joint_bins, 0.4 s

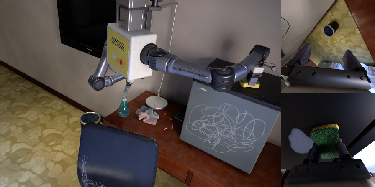R joints 100 77 -86 87 -88 104 -138, 468 -569 1314, 0 0 -100, -54 -84 0, 48. L joints -32 -2 -2 133 146 98 144, 198 309 933, 2 52 -85, -51 -73 -46, 94. Torso joints 528. Base. Camera -740 -1150 1867, 51 69 -51, 83 -56 8

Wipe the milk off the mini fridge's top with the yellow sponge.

123 106 129 106 126 124 127 122 128 128 128 128 128 128 128 255 128 128 128 128
